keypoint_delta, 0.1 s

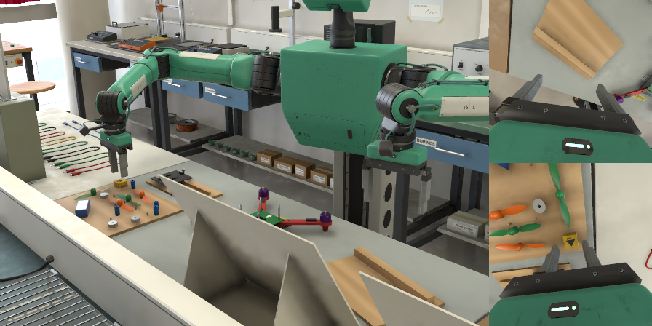R -401 621 1733, 0 100 0, -66 0 75, 46. L 293 509 1172, 0 100 0, -79 0 61, 110. Base. Camera 680, -1 33 94, 100 4 0

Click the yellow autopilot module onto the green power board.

R500509500 L500500500
